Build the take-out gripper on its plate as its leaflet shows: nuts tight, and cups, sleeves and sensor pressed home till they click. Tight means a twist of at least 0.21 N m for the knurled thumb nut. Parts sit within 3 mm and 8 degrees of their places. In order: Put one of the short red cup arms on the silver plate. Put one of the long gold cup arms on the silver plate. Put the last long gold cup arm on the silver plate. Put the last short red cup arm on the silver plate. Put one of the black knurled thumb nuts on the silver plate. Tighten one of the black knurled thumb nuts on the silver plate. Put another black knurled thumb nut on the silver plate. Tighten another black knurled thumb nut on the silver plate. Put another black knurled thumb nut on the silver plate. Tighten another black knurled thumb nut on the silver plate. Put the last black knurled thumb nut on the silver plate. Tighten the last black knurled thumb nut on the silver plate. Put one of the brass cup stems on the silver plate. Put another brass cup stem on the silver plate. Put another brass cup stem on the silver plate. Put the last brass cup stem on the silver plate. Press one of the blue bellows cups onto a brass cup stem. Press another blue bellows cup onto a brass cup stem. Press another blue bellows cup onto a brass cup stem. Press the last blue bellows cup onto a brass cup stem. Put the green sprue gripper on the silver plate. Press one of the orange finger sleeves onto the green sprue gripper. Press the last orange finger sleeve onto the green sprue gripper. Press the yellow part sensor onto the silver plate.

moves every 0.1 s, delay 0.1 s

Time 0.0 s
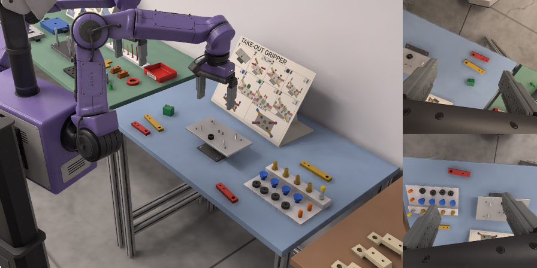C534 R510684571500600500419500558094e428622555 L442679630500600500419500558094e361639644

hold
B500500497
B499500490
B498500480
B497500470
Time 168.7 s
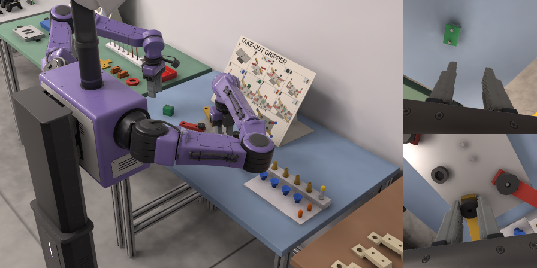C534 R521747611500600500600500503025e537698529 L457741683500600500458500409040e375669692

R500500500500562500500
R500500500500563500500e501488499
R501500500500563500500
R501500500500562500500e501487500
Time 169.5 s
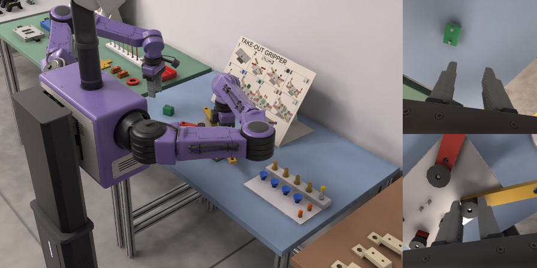C534 R521747611500600500499500400025e538688529 L457741683501600500458500409040e375669692

R501500500500562500500
R501500500500562500500
R501500499500562500500e499487500
R501500499500563500500
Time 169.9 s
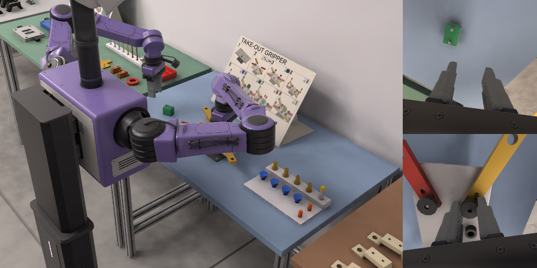C534 R521747611500600500427500432025e537683529 L456741683500600500458500409040e375669692

R501500499500563500500
R501500499500562500500e498486501
R501500499500562501500
R500500499500562501500e497487503
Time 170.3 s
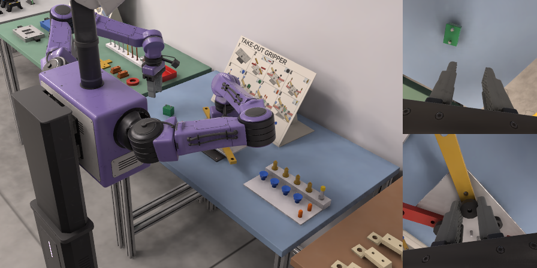C534 R521747611501600500400501506025e537678530 L457741683500600500458500409040e375669692

R500500499500562501500
R500500499500562501500e497487502
R500500499500563501500
R500500499500563500500e496486502
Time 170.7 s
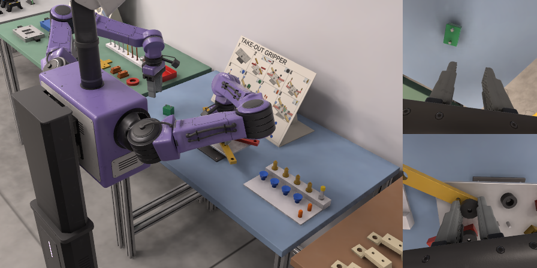C534 R521747611500600500435500576025e535672531 L457741683500600500458500409040e375669692

R500500499500562500500
R500500499500562500500e495485503
R500500500500562500500
R500500500500563500500e494483504
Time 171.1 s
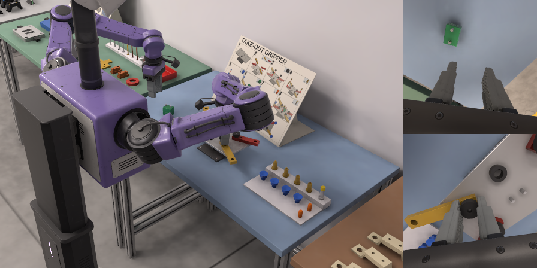C534 R521747611500600500511500599025e533666532 L457741683500600500458500409040e375669692

R500500500500562500500e490476507
R499500500500560500500e481463512
R498500500500556500500e463442525
R500500500500541500500e462447525
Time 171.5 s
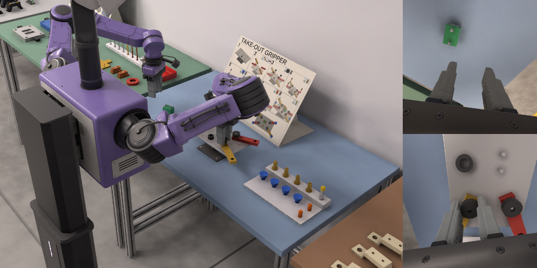C534 R521747611500600500577500563025e526652537 L457741683500600500458500409040e375669692

hold
hold
hold
R500500500500500500500
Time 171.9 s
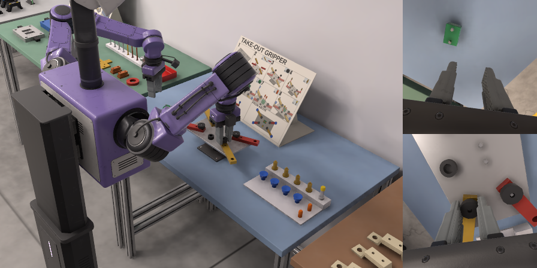C534 R521747611500600500588500548025e521645541 L457741683500600500458500409040e375669692

hold
R500500500500499500510
R500500500500491500509e496497503
R500500500500479500500e494494504
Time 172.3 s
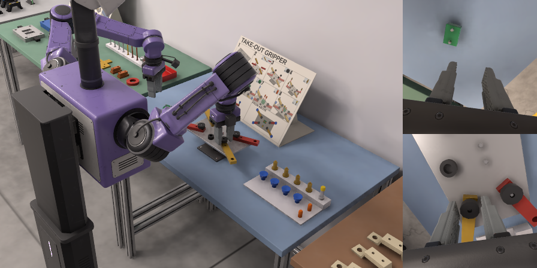C534 R521747611500600500586500551035e520645542 L457741683500600500458500409040e375669692

R500499500500463500500
R500499500500449500500
R500500500500441500500
R501501500500438500500e517520489
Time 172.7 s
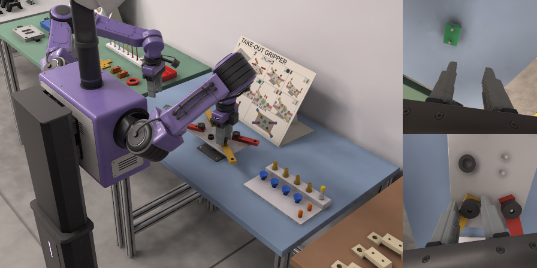C534 R521747611500600500544500590034e522647540 L457741683501600500458500409040e375669692

R500500500500438500500
R500500500500438500500e516522489
R500500500500438499500
R500500499500437500500e514523490
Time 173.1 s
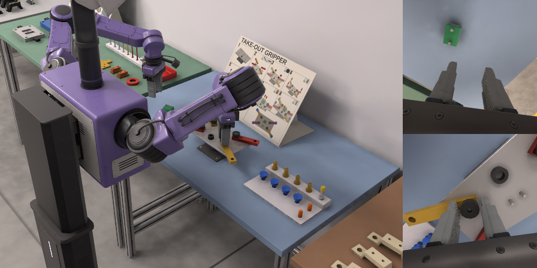C534 R521747611500600500465500594034e528655536 L457741683501600500458500409040e375669692

R500500499500437500500
R500500500500438500500e511522492
R500500500500438500500
R500500500500438500500e509521493
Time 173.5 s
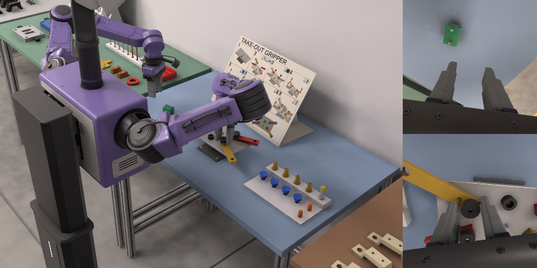C534 R521747611500600500408500539034e532662533 L457741683500600500458500409040e375669692

R500500500500438500500
R500501500500438500500
R500501500500438500500e506517496
R500500500500437500500
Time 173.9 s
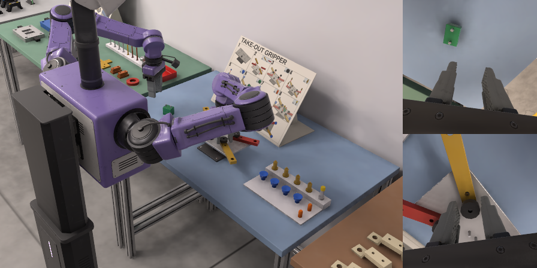C534 R521747611500600500408500460034e534669532 L457741683500600500458500409040e375669692

R500500500500437500500e505518496
R500500500500438500500
R500500500500438500500e504517497
R500500500500438500500
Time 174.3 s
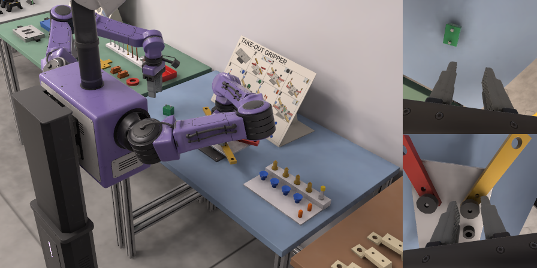C534 R521747611500600500465500406034e536675530 L457741683500600500458500409040e375669692

R500500500500438500500
R500500500501438500500e502515498
R500500500501437500500
R500501499500437500500e502516498
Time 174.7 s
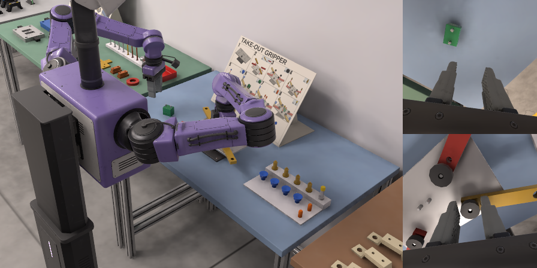C534 R521747611500600500544500410034e537681530 L457741683500600500458500409040e375669692

R500500499500438500500
R500500500500438500500e502517498
R500500500500438500500
R500500500500437500500
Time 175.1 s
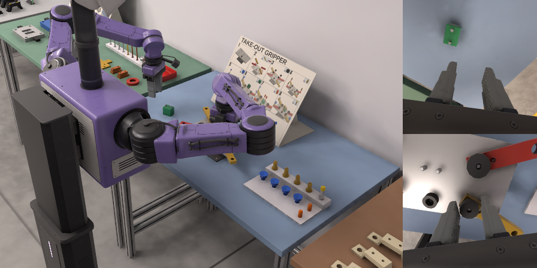C534 R521747611500600500595500470034e538686529 L457741683501600500458500409040e375669692

R500500500500437500500e501516499
R499500500501439500500
R500500500500456500500e500515499
R500500500500478500500
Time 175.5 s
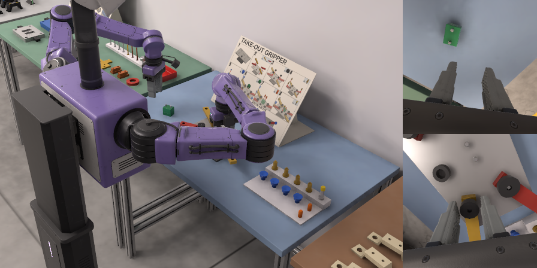C534 R521747611500600500590500543034e538692529 L457741683500600500458500409040e375669692

hold
hold
hold
R500500500500511500466
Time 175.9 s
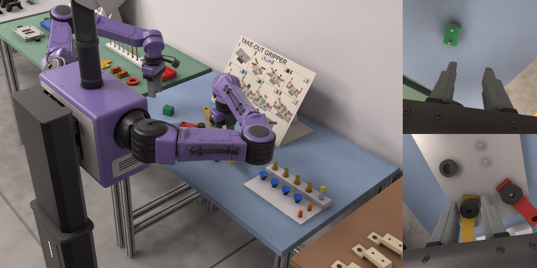C534 R521747611500600500588500548034e538692529 L457741683500600500458500409040e375669692

R500500500500524500500
R500500500500541500500
R500500500500553500500e500490500
R500500500500561500500
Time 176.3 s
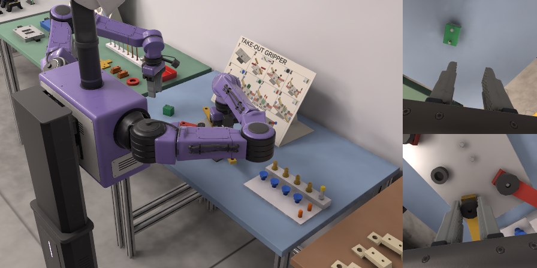C534 R521747611500600500600500504025e538689529 L457741683500600500458500409040e375669692

R500500500500562500500
R500500500500562500500e499486502
R500500500500562500500
R501500500500563500500e499489501
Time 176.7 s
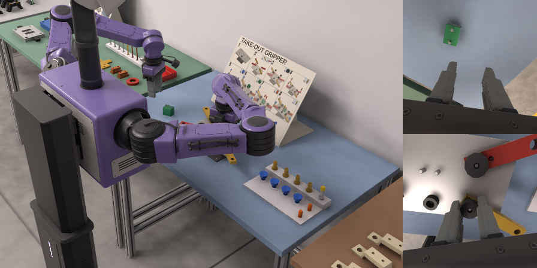C534 R521747611500600500572500431025e537684529 L457741683500600500458500409040e375669692

R501500500500563500500
R501500500500563500500e498487502
R501500500500563500500
R501500500500562500500e498487501
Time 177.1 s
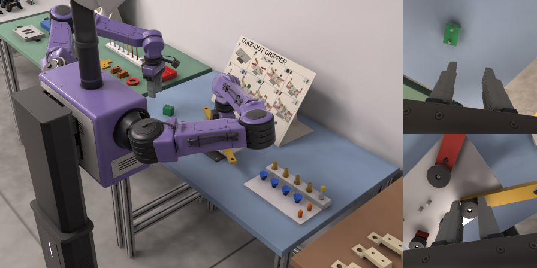C534 R521747611500600500499500400025e537679530 L456741683500600500458500409040e375669692

R501500500500562500500
R501500500500562500500e497486503
R500500500500563500500
R500500500500563500500e496485504
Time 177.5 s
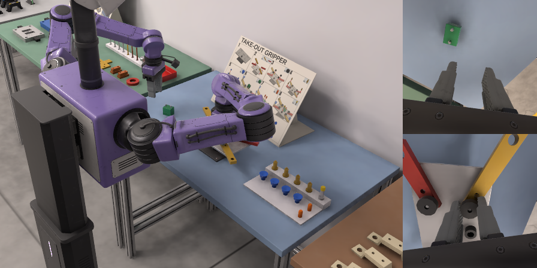C534 R521747611500600500427501431025e536673531 L457741683500600500458500409040e375669692

R500500500500563501500
R500500499500562501500e496487503
R500500499500562501500
R500500499500562501500
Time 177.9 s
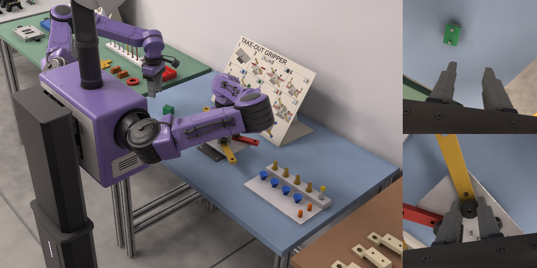C534 R521747611501600500400501506025e534667532 L457741683500600500458500409040e375669692

R500500500500563501500e493483505
R500500500500563501500
R500500500500563500500e492483505
R500500500500562500500
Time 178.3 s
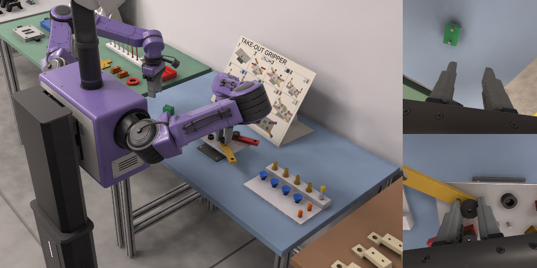C534 R521747611500600500436500576025e531660534 L457741683500600500458500409040e375669692

R500500500500562500500e490481506
R500500500500562500500
R500500500500563500500e487479508
R500500500500562500500
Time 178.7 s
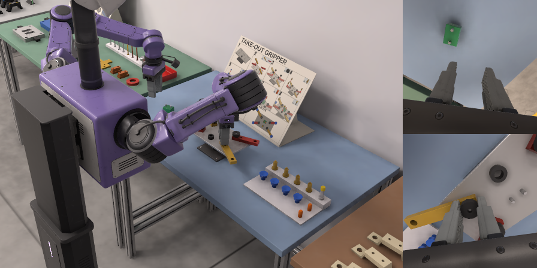C534 R521747611500600500511500599025e527653538 L457741683500600500458500409040e375669692

R500500500500562500500e484478511
R499500500500562500500e473470518
R500500500500559500500e461463526
R500500500500540500500
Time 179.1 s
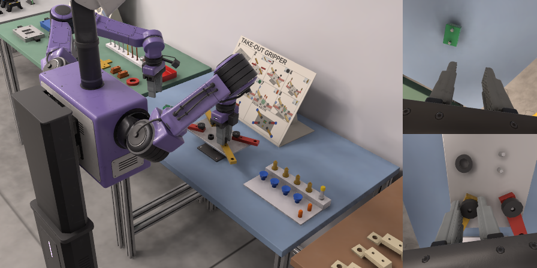C534 R521747611500600500579500562025e517642544 L457741683500600500458500409040e375669692

R500500500499519500500
hold
hold
hold
